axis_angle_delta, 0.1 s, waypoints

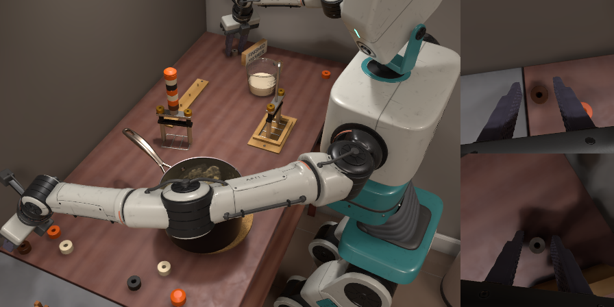R 690 -404 18, 26 -16 -95, -53 -85 0, 41. L 661 595 52, 56 8 -83, 14 -99 0, 48. Base. Camera -90 881 941, 38 -61 -69, -85 -53 0

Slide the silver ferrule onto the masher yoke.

right position: -0.1 0.0 0.0; rotation: -0.13 0.97 -0.20 0.2; gripper: 0.1
left position: 0.0 0.0 0.0; rotation: -0.38 -0.29 -0.88 0.5
base: 0.0 0.0 -0.1
